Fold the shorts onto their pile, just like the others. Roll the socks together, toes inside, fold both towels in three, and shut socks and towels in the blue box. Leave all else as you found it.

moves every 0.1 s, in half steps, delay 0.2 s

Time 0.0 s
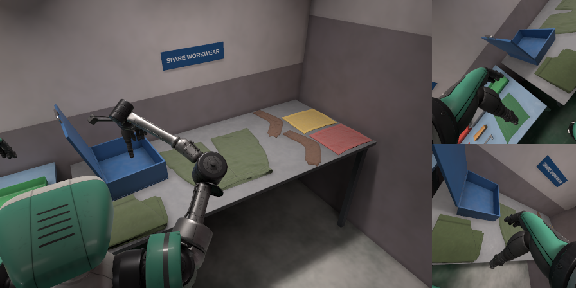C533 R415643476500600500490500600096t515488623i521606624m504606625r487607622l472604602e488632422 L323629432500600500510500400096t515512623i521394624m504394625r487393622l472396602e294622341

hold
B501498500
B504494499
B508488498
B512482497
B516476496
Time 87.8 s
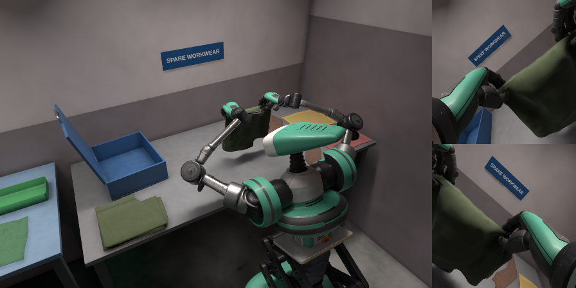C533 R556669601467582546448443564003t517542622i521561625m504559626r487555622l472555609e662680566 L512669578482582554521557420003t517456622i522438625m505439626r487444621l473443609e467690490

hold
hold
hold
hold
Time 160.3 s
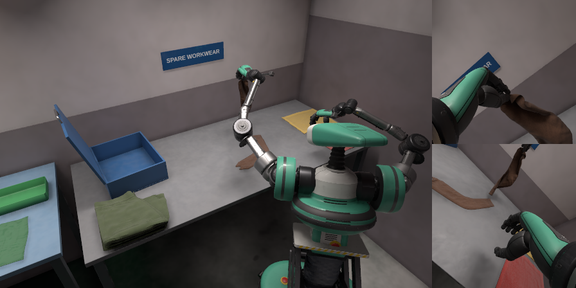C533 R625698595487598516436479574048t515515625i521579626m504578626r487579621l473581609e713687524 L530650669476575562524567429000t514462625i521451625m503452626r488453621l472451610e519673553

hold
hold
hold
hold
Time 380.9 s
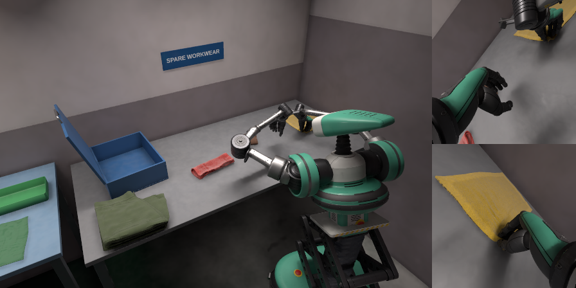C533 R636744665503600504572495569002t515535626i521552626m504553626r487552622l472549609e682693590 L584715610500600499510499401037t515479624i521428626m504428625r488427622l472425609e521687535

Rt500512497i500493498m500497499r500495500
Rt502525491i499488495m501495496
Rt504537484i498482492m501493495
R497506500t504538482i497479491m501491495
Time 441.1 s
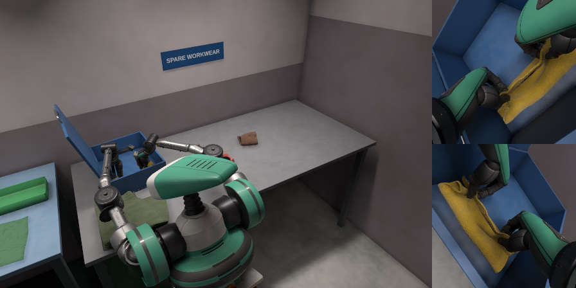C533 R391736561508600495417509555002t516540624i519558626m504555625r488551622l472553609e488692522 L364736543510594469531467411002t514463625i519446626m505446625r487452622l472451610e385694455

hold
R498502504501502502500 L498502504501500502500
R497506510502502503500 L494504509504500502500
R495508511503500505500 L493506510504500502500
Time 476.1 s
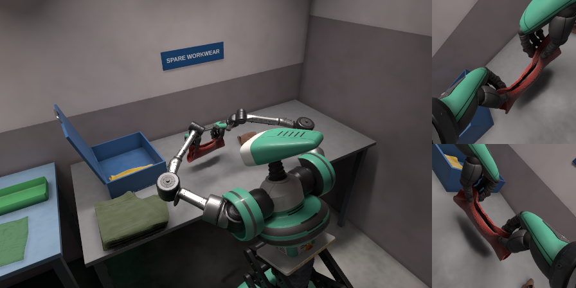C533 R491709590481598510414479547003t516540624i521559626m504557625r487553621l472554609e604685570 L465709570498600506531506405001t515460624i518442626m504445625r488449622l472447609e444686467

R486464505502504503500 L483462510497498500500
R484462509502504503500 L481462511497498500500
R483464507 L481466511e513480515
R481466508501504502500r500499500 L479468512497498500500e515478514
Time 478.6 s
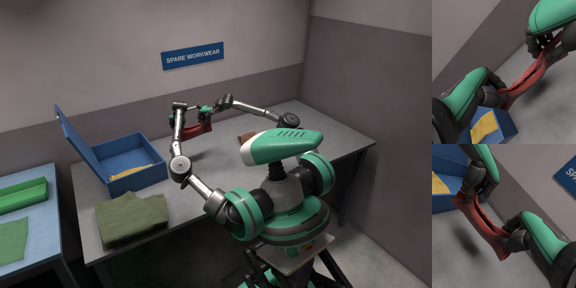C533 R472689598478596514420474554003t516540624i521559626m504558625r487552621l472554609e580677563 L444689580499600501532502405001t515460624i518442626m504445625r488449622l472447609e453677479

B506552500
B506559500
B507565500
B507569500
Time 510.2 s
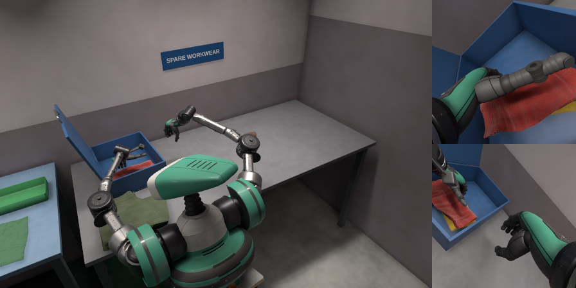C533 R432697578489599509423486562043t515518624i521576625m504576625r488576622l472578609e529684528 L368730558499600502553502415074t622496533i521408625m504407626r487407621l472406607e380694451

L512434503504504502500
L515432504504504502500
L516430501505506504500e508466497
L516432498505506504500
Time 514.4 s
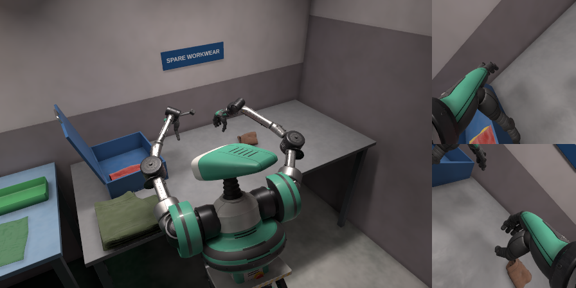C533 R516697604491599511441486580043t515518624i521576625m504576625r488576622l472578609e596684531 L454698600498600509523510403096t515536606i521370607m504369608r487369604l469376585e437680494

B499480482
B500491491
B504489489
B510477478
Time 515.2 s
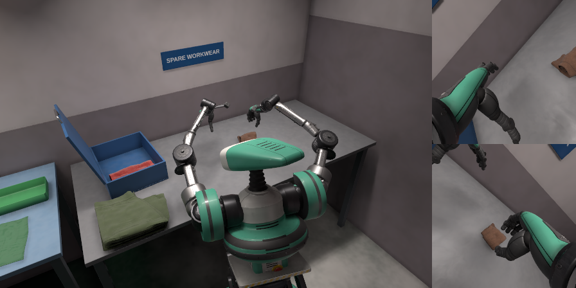C533 R563698615494599512454486588043t515518624i521576625m504576625r488576622l472578609e632684530 L501698619500600510508510401096t515536606i521370607m504369608r487369604l469376585e470681517

R498496497500500500500 B521440446
B520444449
B518451455
B515462464
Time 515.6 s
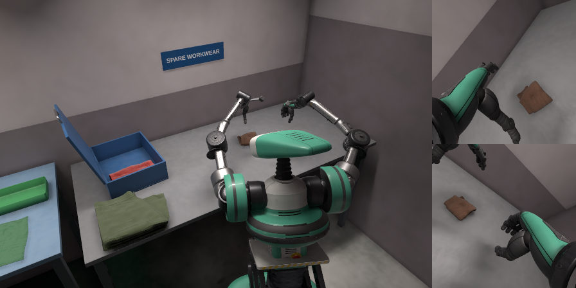C533 R614698622495599513468486594043t515518624i521576625m504576625r488576622l472578609e669683528 L554698636501600509493510401096t515536606i521370607m504369608r487369604l469376585e507680540

B510474475
B504488488
hold
hold
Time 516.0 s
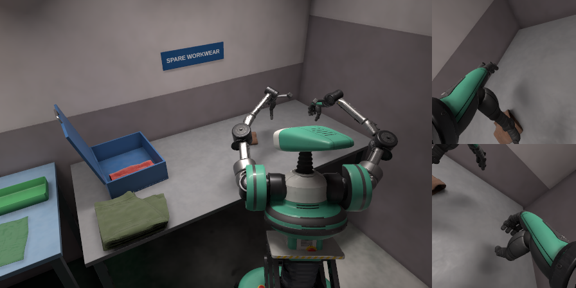C533 R640698623496599513475486596043t515518624i521576625m504576625r488576622l472578609e687684525 L581698642501600509485509402096t515536606i521370607m504369608r487369604l469376585e526680549

hold
hold
hold
hold
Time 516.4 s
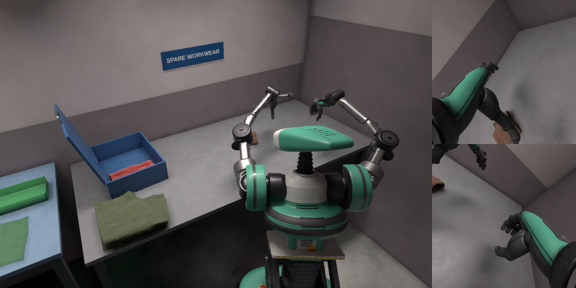C533 R638698623496599513475486596043t515518624i521576625m504576625r488576622l472578609e686683525 L579698641502600510486510402096t515536606i521370607m504369608r487369604l469376585e525680549

hold
hold
hold
hold
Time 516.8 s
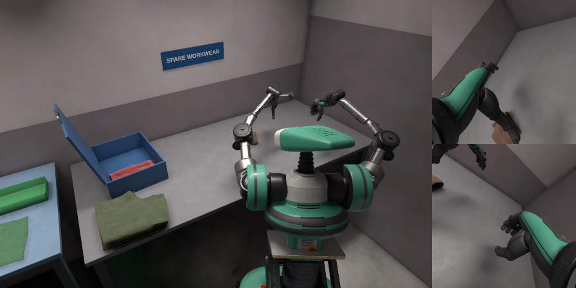C533 R639697623496599513475486596043t515518624i521576625m504576625r488576622l472578609e686683525 L579698641502600510485510402096t515536606i521370607m504369608r487369604l469376585e526680549

L489502498500496500500
L477504495500494500500
L462508495502490499500
L454510494502486499500
L448516493501484502500
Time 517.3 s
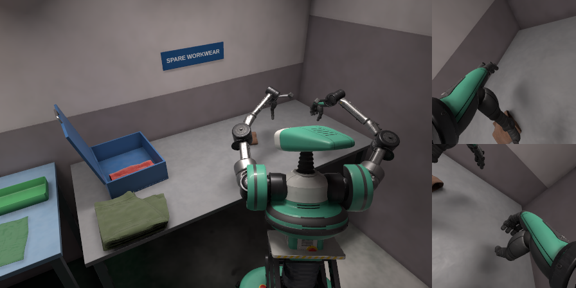C533 R639697623496599513475486596043t515518624i521576625m504576625r488576622l472578609e686683525 L576699640501599510489510401096t515536606i521370607m504369608r487369604l469376585e521681549

L447520491501482502500
L445522492502482499500
L447524491502482499500
L450526492500482500500e461506491
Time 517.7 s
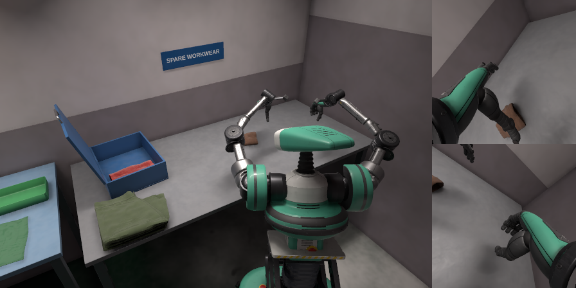C533 R639697623496599513475486596043t515518624i521576625m504576625r488576622l472578609e686683525 L565703639500599512502512401096t515536606i521370607m504369608r487369604l469376585e511683548

L453528492501484502500e463504490
L454530491501486502500
L456536490500486500500
L458538493500488500500
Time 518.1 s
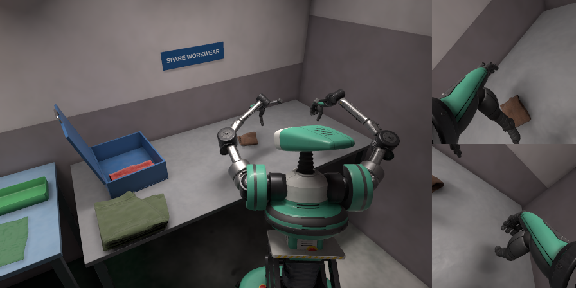C533 R639697623496599513475486596043t515518624i521576625m504576625r488576622l472578609e686683525 L555709637498599513513513402096t515536606i521370607m504369608r487369604l469376585e503685546

L460542492500488500500
L464542491501490502500
L470540492501490502500
L478532496503492500500
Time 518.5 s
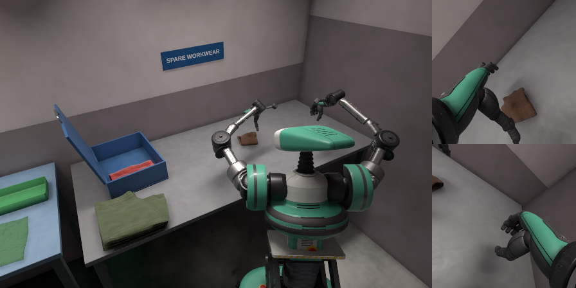C533 R639697623496599513475486596043t515518624i521576625m504576625r488576622l472578609e686683525 L547717636497599513521513403096t515536606i521370607m504369608r487369604l469376585e496689543

L483524497502494499500
L490514497
hold
hold
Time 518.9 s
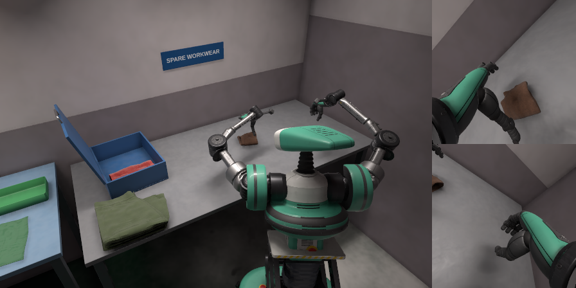C533 R639697623496599513475486596043t515518624i521576625m504576625r488576622l472578609e686683525 L543722635497599514525514404096t515536606i521370607m504369608r487369604l469376585e493692542

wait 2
L500502503498500501500t500497503i500503503m500503503r500503503l501503504
L500506503497500500500t500492507i500508507m500509507r500508507l502508508
L499512506496502498500t500488510i500512510m500512510r500511510l502511511
L497514507494502499500t501490508i500512509m500512509r500512509l501505505
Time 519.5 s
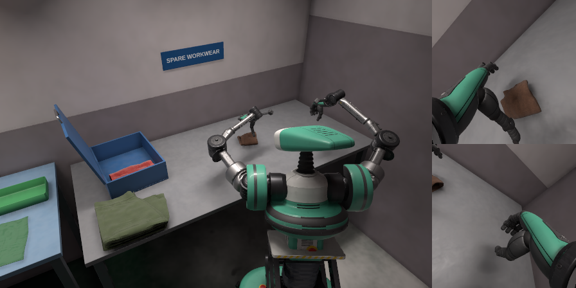C533 R639697623496599513475486596043t515518624i521576625m504576625r488576622l472578609e686683525 L543723636496599513525514404096t515535608i521372609m504371610r487371606l470379588e493692543

L496518508494502499500t501492505i500509506m500510507r500511507l500505504
L497520507494502499500t500495503i500506504m500506504r500506504l500503502
L500522507494502499500t500496502m500503502r500503502e508502504
L500520507494502499500i500501500
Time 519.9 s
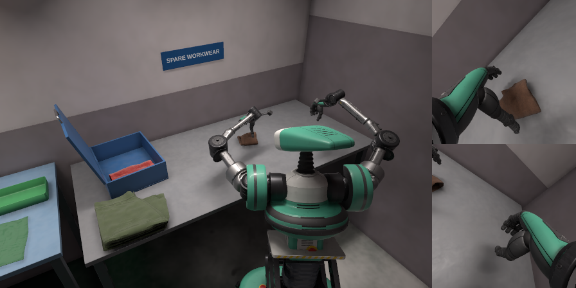C533 R639697623496599513475486596043t515518624i521576625m504576625r488576622l472578609e686683525 L542727637498600509524509403096t515522618i521386620m504386621r487386617l472390598e494693543

L499520506t500499500i500505502m500503501
L497522502497502500500t500505497i500501500m500501500
L498522501497502500500t500501500i500499500
L498522501497500500500t500491503i500503501m500502500
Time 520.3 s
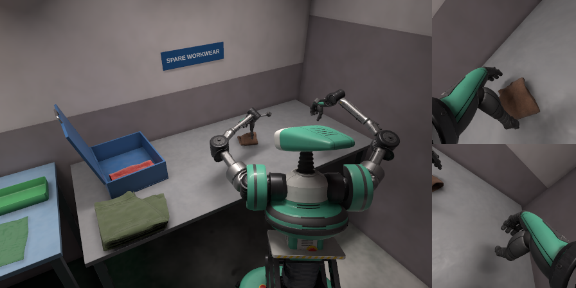C533 R639697623496599513475486596043t515518624i521576625m504576625r488576622l472578609e686683525 L542731638498600506523507403096t515519619i521390621m504389622r487387618l472390598e496694544

L500522503497500500500t500482506i500508503m500504501
L500522503497500500500t500482504i500509503m500505501
L500522503497500500500t500506498i500495498m500497499
L498522501497500500500i500492497
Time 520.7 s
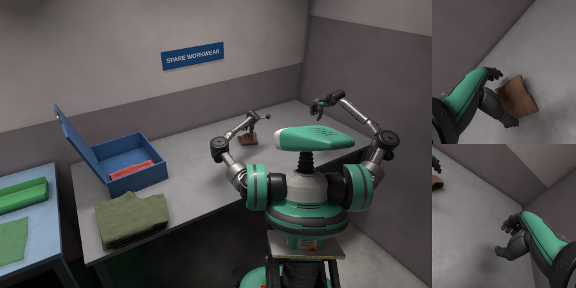C533 R639697623496599513475486596043t515518624i521576625m504576625r488576622l472578609e686683525 L542736639499600504522504403096t515506623i521396623m504392623r487387618l472390598e496696545

L500520500497500500500m500496499
L500516500
L500514500499500498500
L500512500
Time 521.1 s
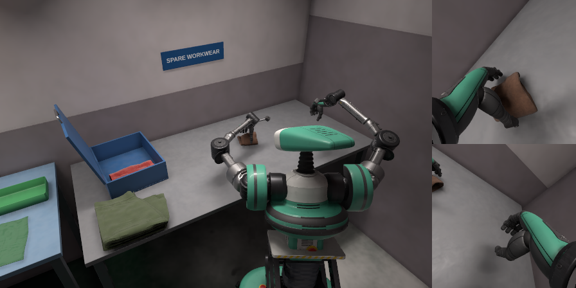C533 R639697623496599513475486596043t515518624i521576625m504576625r488576622l472578609e686683525 L542740639499600502522502403096t515518620i521388621m504388622r487387618l472390598e497698545

hold
hold
hold
L499502498
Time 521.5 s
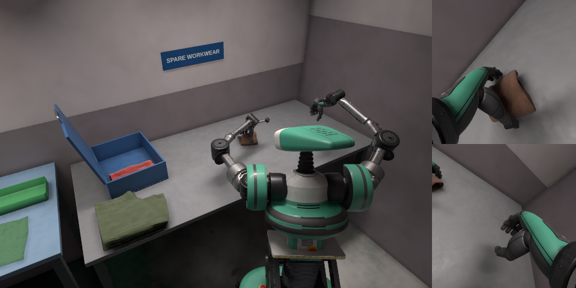C533 R639697623496599513475486596043t515518624i521576625m504576625r488576622l472578609e686683525 L542742639500600502523502403096t515518619i521388621m504388622r487387618l472390598e497699545

L499506498
L499510498
L500510500
hold
hold
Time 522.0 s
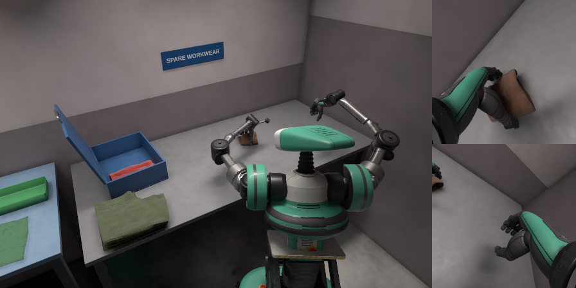C533 R639697623496599513475486596043t515518624i521576625m504576625r488576622l472578609e686683525 L542743639500600502523502403096t515518619i521388621m504388622r487387618l472390598e496700545

hold
Ll500501501
L500500497t500495503i500505503m500505503r500506503l500506504
L502500496t500489505i500510505m500511504r500512504l500510506
L501500494t500489504i500512504m500511503r500512503l500509506
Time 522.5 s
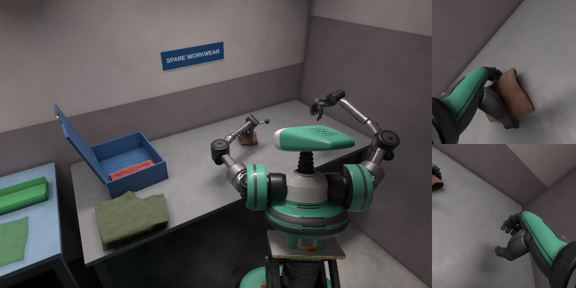C533 R639697623496599513475486596043t515518624i521576625m504576625r488576622l472578609e686683525 L542744639500600502523502403096t515516621i521390622m504391623r487390620l472394601e496700545

L501498494t500490502i500512502m500510501r500510501l500506504
L499498496t500493501i500510500m500511500r500511500
L499498496t500497500i500511500m500512500r500512500l501504502
L501500494t500499500i500512500m500512500r500512500l501508503
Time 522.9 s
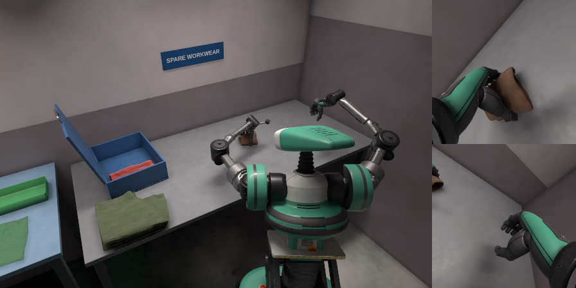C533 R639697623496599513475486596043t515518624i521576625m504576625r488576622l472578609e686683525 L542744638500600502522502403086t515505624i521405625m504403625r487404622l472402606e496700545

L501500494t500494500i500512500m500512500r500512500l500511503
L501500494t500488500i500505500m500505500r500505500l500509502
L501498494t500488500i500505500m500505500r500505500l500507501
Lt500488500i500503500m500503500r500502500l500505500
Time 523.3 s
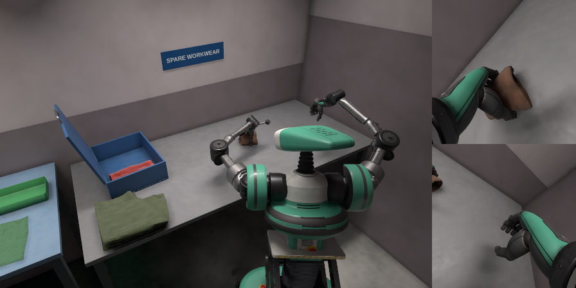C533 R639697623496599513475486596043t515518624i521576625m504576625r488576622l472578609e686683525 L542744637500600502523502403063t515496624i521418625m504418625r488418622l472414609e495700544

L502500496t500494501i500505500r500506500l500507500
L502502496t501482499i500512499m500507499r500507500l500508500
L501504494t502471495i500518497m500511498r500507500l500507500
L501504494t502476495m500510498r500507500l500507500
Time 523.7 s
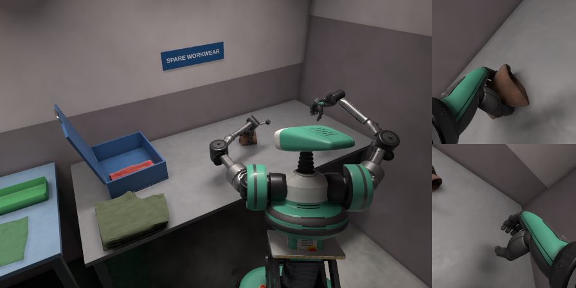C533 R639697623496599513475486596043t515518624i521576625m504576625r488576622l472578609e686683525 L543744636500600502523502403041t515482625i521427625m504424625r488425622l472423609e495700544

Lt501489497i500510498m500509499r500510500l500510500
L502500496t499500500i500506500m500506500r500510500l500510500
L501500494t499504501i500504501m500504501r500508500
L501502494t499504501m500503501r500506500l500505500
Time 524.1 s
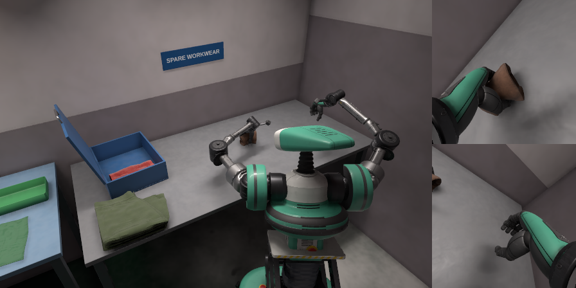C533 R639698623496599513475486596043t515518624i521576625m504576625r488576622l472578609e686683525 L543745635500600502523502403020t516469622i521435624m504433624r487434622l472433609e494700544

L499504496l500504500
L501504494t500501501m500502500r500504499
L501504494t500502501l501502500
L501504494i500502500
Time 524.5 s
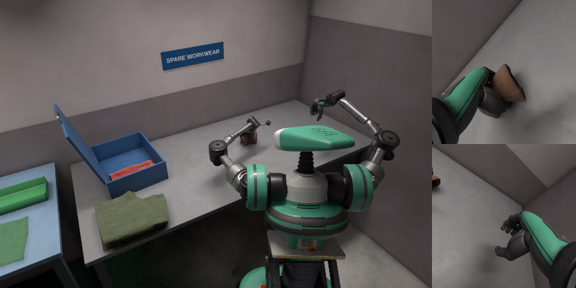C533 R639697623496599513475486596043t515518624i521576625m504576625r488576622l472578609e686683525 L543744634500600502523502403022t516473623i521436625m504436625r487440622l472439609e494700543

L500504493t499502501m500501500r500502500l500502500
Lr500502500
Lm500502501r500502500
Lm500502500r500502500l500501500
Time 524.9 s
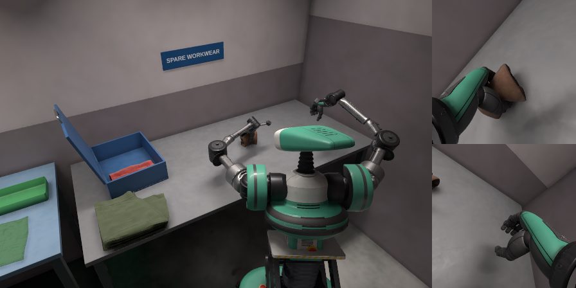C533 R639697623496599513475486596043t515518624i521576625m504576625r488576622l472578609e686683525 L543744634500600502523502403023t516474624i521436626m504436625r487441622l472441609e493700543

Li500503500r500502500
Lm500502500r500502500l500501500
hold
Lt499500500i500503499r500502499l500501500
Li500503499m500502499r500503499l501502500
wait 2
Lm500501500
L500498500
hold
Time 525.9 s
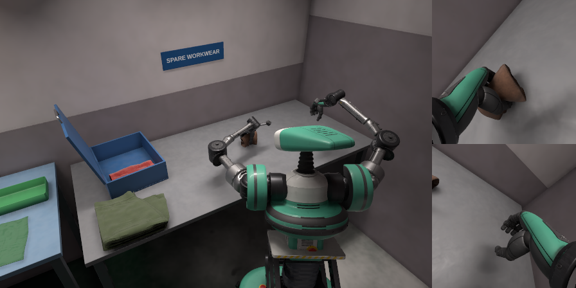C533 R639697623496599513475486596043t515518624i521576625m504576625r488576622l472578609e686683525 L543744634500600502523502403021t516475624i521438626m504439625r487444622l473444609e493700543

L500494497
L500488497
L500482497
L500480500
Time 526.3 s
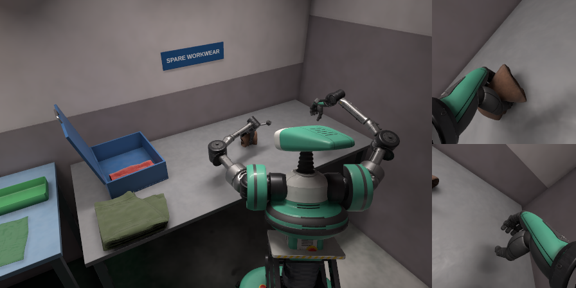C533 R639697623496599513475486596043t515518624i521576625m504576625r488576622l472578609e686683525 L543743633500600502523502403023t516477624i521438625m504439625r487445622l473444609e493700543

L500478500
L499478498
L499478498
L499478498
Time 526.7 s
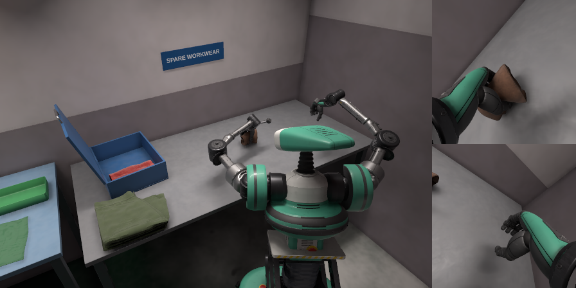C533 R639697623496599513475486596043t515518624i521576625m504576625r488576622l472578609e686683525 L543739633500600502522502403023t516477624i521438625m504439625r487445622l473444609e493698543

L499478498501500502500
L498478497
L498478497
L498478497
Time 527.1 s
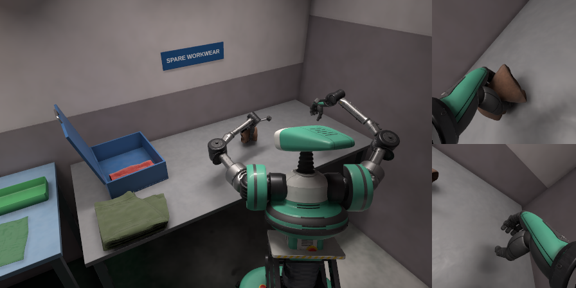C533 R639697623496599513475486596043t515518624i521576625m504576625r488576622l472578609e686683525 L543735633499600502523502403023t516477624i521438625m504439625r487445622l473444609e493697543

L498480497502500499500
L496482498
L496484498
L499486498501500502500
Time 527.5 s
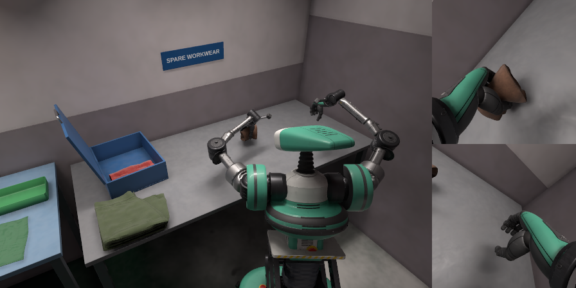C533 R639697623496599513475486596043t515518624i521576625m504576625r488576622l472578609e686683525 L542731633499600503523503403023t516477624i521438625m504439625r487445622l473444609e492696543

L499490498
hold
hold
hold
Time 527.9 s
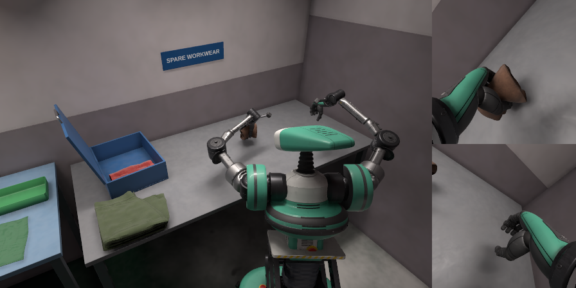C533 R639697623496599513475486596043t515518624i521576625m504576625r488576622l472578609e686683525 L542729632499600503523504403023t516477624i521438625m504439625r487445622l473444609e492695542

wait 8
B499501500
B498503500
B498505500
B497506500
B496506500
B496507500
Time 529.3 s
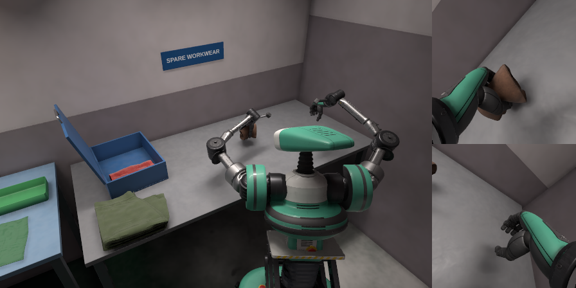C533 R637697622496599513475486596043t515518624i521576625m504576625r488576622l472578609e685683524 L541729632498600503523504403023t516477624i521438625m504439625r487445622l473444609e491695542

B496508499
B495509499
B494510500
B494510500
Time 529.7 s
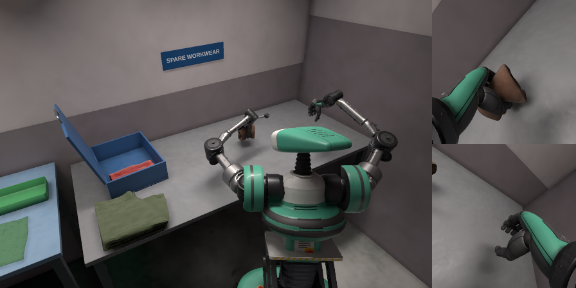C533 R635697621496599513475486596043t515518624i521576625m504576625r488576622l472578609e682683522 L538729630498600503522504403023t516477624i521438625m504439625r487445622l473444609e488695540

B495510500
B495509499
B495509500
B495508500
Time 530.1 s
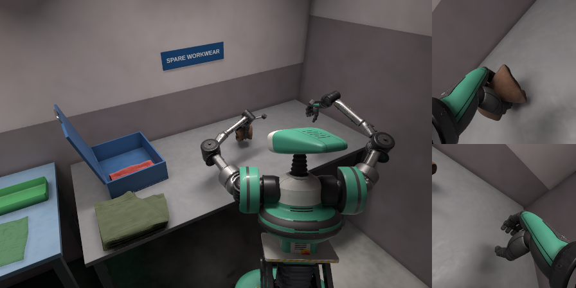C533 R630697618496599513475486596043t515518624i521576625m504576625r488576622l472578609e677683520 L534729628499600503522504403023t516477624i521438625m504439625r487445622l473444609e483695538

B496508500
B497506500
B497505500
B498504500
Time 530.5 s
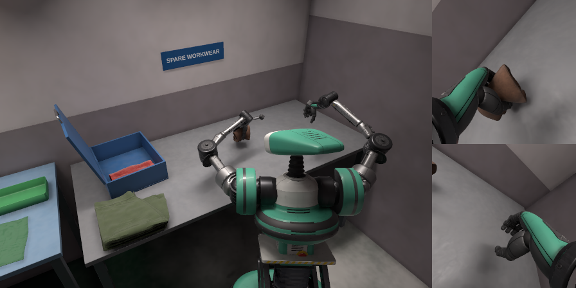C533 R627697617496599513475486596043t515518624i521576625m504576625r488576622l472578609e674683519 L530729627499600503522504403023t516477624i521438625m504439625r487445622l473444609e480695537

hold
hold
B499501500
B498502500
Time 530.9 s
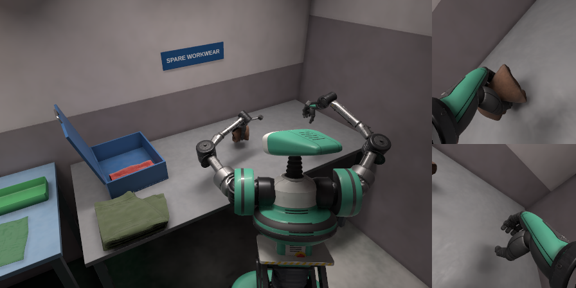C533 R626697616496599513475486596043t515518624i521576625m504576625r488576622l472578609e673683518 L529729626499600503522504403023t516477624i521438625m504439625r487445622l473444609e479695536

B498503500
B498505500
B497506500
L500500500 B496508499
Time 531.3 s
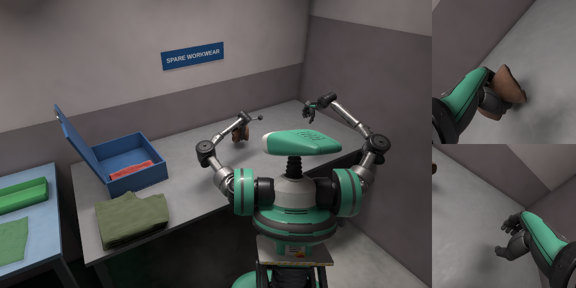C533 R625697616496599513475486596043t515518624i521576625m504576625r488576622l472578609e672683518 L528729625498600503522504403023t516477624i521438625m504439625r487445622l473444609e478695536

B495508500
B495509500
B495509500
B495510499
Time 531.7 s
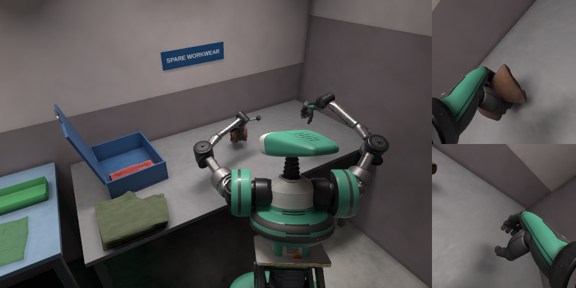C533 R621697614496599513475486596043t515518624i521576625m504576625r488576622l472578609e669683516 L525729624499600503522504403023t516477624i521438625m504439625r487445622l473444609e475695534

B495510499
B495509500
B495509500
B495508500
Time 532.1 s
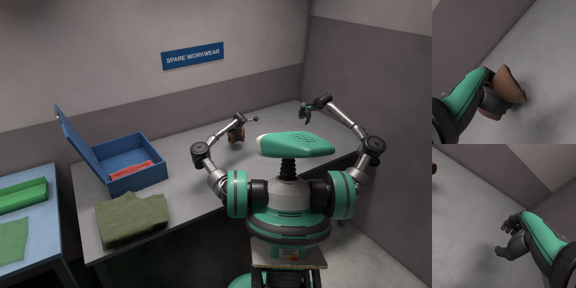C533 R618698612496599513475486596043t515518624i521576625m504576625r488576622l472578609e665683514 L521729622499600503522504403023t516477624i521438625m504439625r487445622l473444609e471695533

B495507499
B496506500
B497505500
B498504500
